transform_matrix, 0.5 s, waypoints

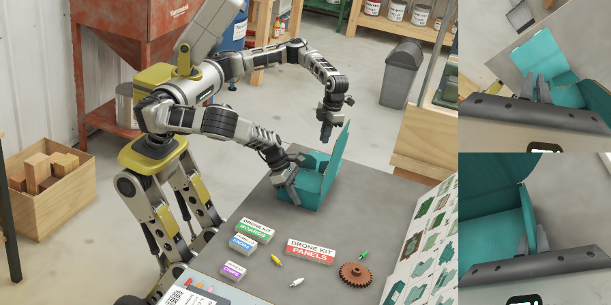R 502 -67 21, 58 2 -81, 3 -100 0, 9. L 479 225 97, -2 -5 -100, 71 -70 2, 9. Base. Camera 842 -1420 1020, -34 78 -53, 89 45 9
right matrix: 0.812 0.029 0.584 0.502 0.023 -1.000 0.018 -0.067 0.584 -0.001 -0.812 0.021; gripper: 0.009
left matrix: 0.700 0.714 -0.018 0.479 0.713 -0.700 -0.046 0.225 -0.045 0.019 -0.999 0.097; gripper: 0.009
base: 0.000 0.000 0.000

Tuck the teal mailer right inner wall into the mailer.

right matrix: 0.809 0.024 0.587 0.501 0.022 -1.000 0.010 -0.071 0.587 0.005 -0.810 0.016; gripper: 0.006
left matrix: 0.985 0.170 -0.010 0.485 0.170 -0.985 0.000 0.280 -0.010 -0.002 -1.000 0.047; gripper: 0.000
